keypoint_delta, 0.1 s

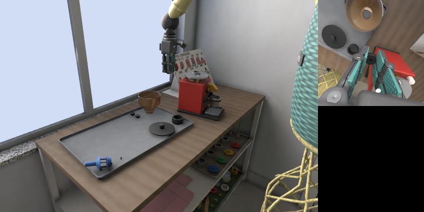R 53 289 1097, 0 100 0, 48 0 88, 20. Base. Camera 1327, 0 42 91, 100 -1 0

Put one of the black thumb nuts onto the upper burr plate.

R543483527505499508497499493 B500500500
